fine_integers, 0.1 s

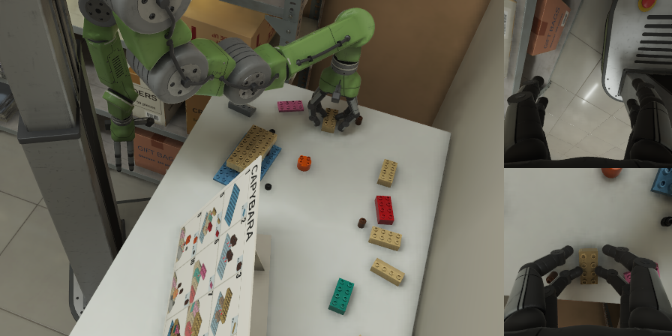R 499 -11 833, -6 -13 -99, -91 41 0, 42, tips 18 -29 146, 18 29 147, -18 18 145, -18 -17 145. L -25 261 485, -8 13 -99, -1 -99 -13, 126, tips 18 74 147, 18 -74 147, -18 -74 147, -18 74 147. Base. Camera 85 -873 1815, 16 59 -79, 98 -18 6
49866,-1124,83261,16405,-25390,1129,4238,1842,-2896,14634,1842,2942,14651,-1842,1830,14453,-1842,-1688,14456,-2496,26127,48480,-30129,4,1164,12610,1842,7401,14657,1842,-7407,14654,-1842,-7407,14654,-1842,7408,14653,0,0,0

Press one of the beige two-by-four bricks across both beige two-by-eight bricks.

49827,-1134,83575,16396,-25366,1124,4226,1842,-2848,14659,1842,2991,14649,-1842,334,13857,-1842,-186,13857,-2454,26140,48467,-30129,2,1144,12610,1842,7402,14656,1842,-7409,14652,-1842,-7409,14652,-1842,7410,14652,17,15,2
